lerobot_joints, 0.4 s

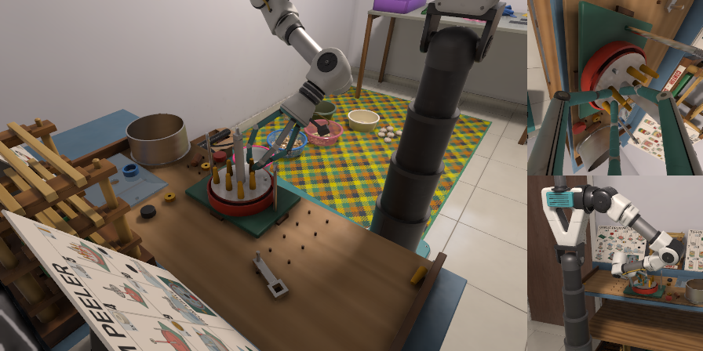R joints 3 57 -74 123 -28 -80 110, 373 -289 94, 65 -28 -71, 66 -26 70, 16, tips 0 -13 197, 15 7 199, -14 6 198. Torso joints 539. Base. Camera 866 172 567, -60 -53 -60, -65 76 -2
{"j1.pos": 2.7, "j2.pos": 57.5, "j3.pos": -73.9, "j4.pos": 122.5, "j5.pos": -27.8, "j6.pos": -79.5, "j7.pos": 110.0, "grip.pos": 9, "thumb_x.pos": 0.0, "thumb_y.pos": -12.6, "thumb_z.pos": 196.9, "index_x.pos": 14.8, "index_y.pos": 6.6, "index_z.pos": 198.8, "middle_x.pos": -13.7, "middle_y.pos": 6.1, "middle_z.pos": 198.4, "t1.pos": 538.8, "forward.pos": 0.0, "left.pos": 0.0, "turn_left.pos": 0.0}

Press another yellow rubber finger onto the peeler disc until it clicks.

{"j1.pos": 4.3, "j2.pos": 59.1, "j3.pos": -72.8, "j4.pos": 125.6, "j5.pos": -21.2, "j6.pos": -79.3, "j7.pos": 106.6, "grip.pos": 14, "thumb_x.pos": 0.0, "thumb_y.pos": -18.8, "thumb_z.pos": 199.5, "index_x.pos": 16.8, "index_y.pos": 8.7, "index_z.pos": 199.8, "middle_x.pos": -16.0, "middle_y.pos": 8.5, "middle_z.pos": 198.8, "t1.pos": 538.8, "forward.pos": -0.1, "left.pos": 0.2, "turn_left.pos": 0.0}
